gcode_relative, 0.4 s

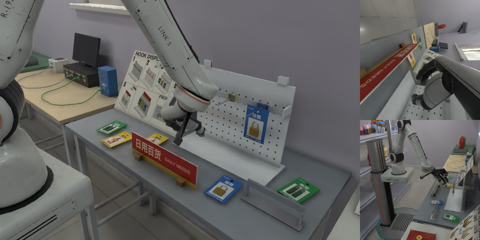R 573 -108 124, 68 -6 -73, 7 100 -2, 50, tips 21 31 176, 34 102 178, 9 103 178, -14 57 94, -30 56 84. Base. Camera -104 -550 542, 73 53 -43, 59 -81 1

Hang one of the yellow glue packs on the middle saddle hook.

G91 G1 X-4.2 Y72.3 Z-19.9 A0.9 B16.5 C1.6 S50.1
